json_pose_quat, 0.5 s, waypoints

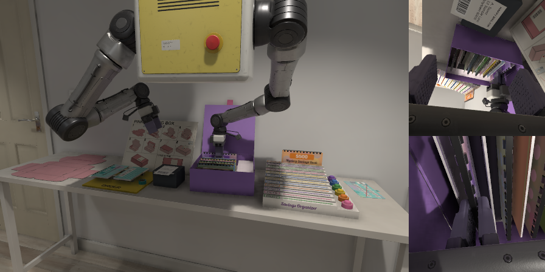R 496 35 919, 0 0 -100, -100 -8 0, 8. L 290 291 1073, 9 -38 -92, 97 24 0, 94. Base. Camera -679 -203 1253, 95 26 -20, 26 -96 0
{"right": {"position": [0.496, 0.035, 0.919], "rotation": [0.000, -0.734, 0.679, -0.001], "gripper": 0.008}, "left": {"position": [0.290, 0.291, 1.073], "rotation": [0.155, 0.605, 0.771, -0.123], "gripper": 0.094}, "base": [0.000, 0.000, 0.000]}

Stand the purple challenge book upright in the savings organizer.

{"right": {"position": [0.484, -0.010, 1.009], "rotation": [-0.003, -0.732, 0.681, 0.000], "gripper": 0.000}}
